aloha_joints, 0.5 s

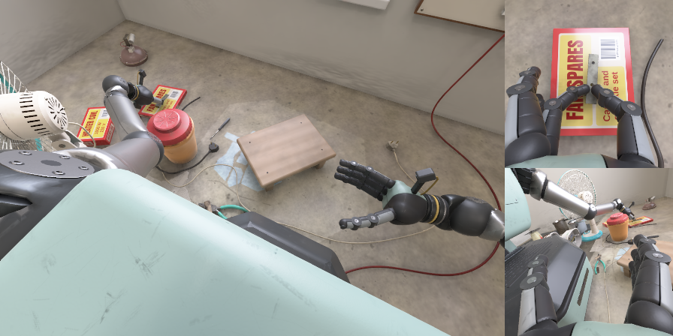R joints 48 68 -73 119 -24 48 151, 361 -71 289, -23 97 -7, 95 21 -25, 126, tips 0 -75 145, 23 74 147, 0 74 147, -23 74 147. L joints 35 25 67 48 -19 -63 44, 570 741 42, 59 12 -80, 14 -99 -5, 1, tips 0 13 144, 23 -78 145, 0 -6 145, -23 -83 144. Torso joints 8. Camera 111 30 717, 44 22 -87, 45 -89 0
[0.604, 0.437, 1.172, 0.843, -0.340, -1.095, 0.776, 0.01, 0.000, 0.013, 0.144, 0.023, -0.078, 0.145, 0.000, -0.006, 0.145, -0.023, -0.083, 0.144, 0.829, 1.192, -1.277, 2.072, -0.418, 0.845, 2.628, 1.00, 0.000, -0.075, 0.145, 0.023, 0.074, 0.147, 0.000, 0.074, 0.147, -0.023, 0.074, 0.147, 0.008]

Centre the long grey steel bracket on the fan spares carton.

[0.604, 0.436, 1.172, 0.843, -0.340, -1.095, 0.776, 0.11, 0.000, 0.018, 0.145, 0.023, -0.100, 0.132, 0.000, -0.016, 0.146, -0.023, -0.098, 0.134, 0.829, 1.192, -1.277, 2.072, -0.418, 0.845, 2.628, 1.00, 0.000, -0.075, 0.145, 0.023, 0.074, 0.147, 0.000, 0.074, 0.147, -0.023, 0.074, 0.147, 0.008]
